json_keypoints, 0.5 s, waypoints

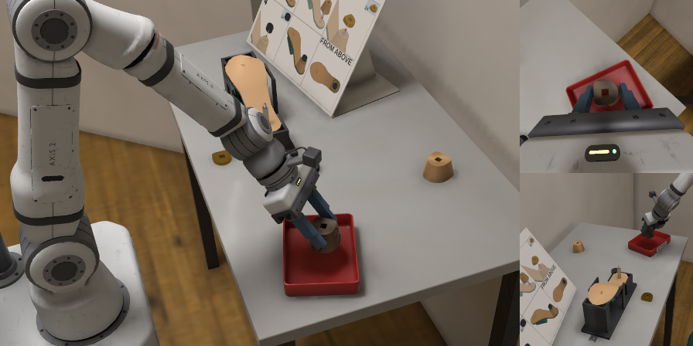R 494 -61 83, 44 -37 -82, -65 -76 0, 49. Camera 196 -874 957, 18 74 -65, 95 -30 -9
{"arm": {"points": [441.9, -17.3, 181.3, 516.6, -35.0, 82.9, 472.2, -87.5, 82.6]}}

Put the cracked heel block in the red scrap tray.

{"arm": {"points": [441.7, -17.8, 139.1, 513.4, -39.1, 40.6, 475.0, -84.3, 40.3]}}
